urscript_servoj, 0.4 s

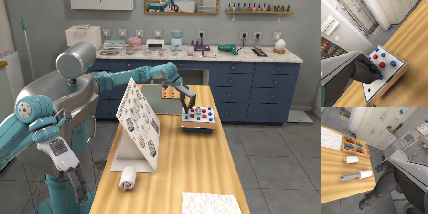R joints 145 84 -82 95 -106 105 -148, 464 -553 1073, 0 0 -100, 87 -50 0, 96, tips 15 -12 123, 21 106 124, 4 106 125. L joints 103 50 -66 101 62 -87 48, 634 264 934, 1 0 -100, -100 -4 -1, 0, tips 15 -42 124, 23 -49 125, 6 -49 124. Torso joints 136. Base. Camera 836 -1047 1588, -23 87 -44, 97 26 1
servoj([2.5223, 1.4723, -1.4271, 1.6640, -1.8556, 1.8294, -2.5868]) # right
rq_move(0) # right
set_thumb([0.015, -0.012, 0.123]) # right
set_index([0.021, 0.106, 0.124]) # right
set_middle([0.004, 0.106, 0.125]) # right
servoj([1.8045, 0.8774, -1.1535, 1.7593, 1.0882, -1.5103, 0.8385]) # left
rq_move(255) # left
set_thumb([0.015, -0.042, 0.124]) # left
set_index([0.023, -0.049, 0.125]) # left
set_middle([0.006, -0.049, 0.124]) # left
set_torso([0.136])
set_base([0.000, 0.000, 0.0000])

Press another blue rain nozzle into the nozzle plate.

servoj([2.5217, 1.4680, -1.4278, 1.6612, -1.8563, 1.8292, -2.5856]) # right
servoj([1.7923, 0.8806, -1.1595, 1.7587, 1.0823, -1.4991, 0.8389]) # left
set_thumb([0.016, -0.055, 0.119]) # left
set_index([0.020, -0.040, 0.121]) # left
set_middle([0.005, -0.042, 0.122]) # left
